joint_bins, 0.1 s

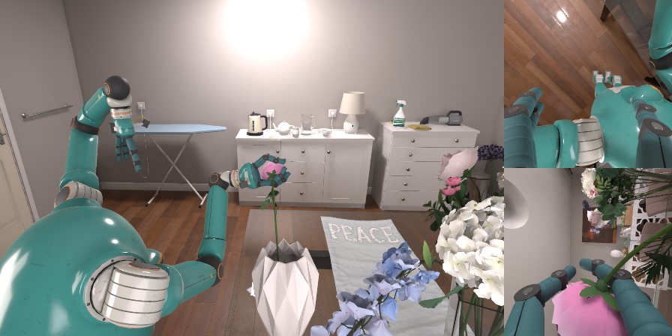R joints 76 -13 -12 81 83 87 42, 586 -111 393, 54 -80 28, 13 -25 -96, 17, tips 0 -26 145, 12 -4 145, -12 21 146. L joints 154 89 -72 119 -30 115 -10, 222 229 419, 0 0 -100, 0 -100 0, 126, tips 0 75 145, 12 -74 147, -12 -74 147. Torso joints 443. Camera -60 -740 726, 60 73 -34, 77 -64 -2

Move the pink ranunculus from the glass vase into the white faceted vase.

128 128 128 128 128 128 128 41 128 126 128 128 129 128 128 130 128 128 128 128 128 128 128 128 255 128 128 128 128 128 128 128 128 128 128
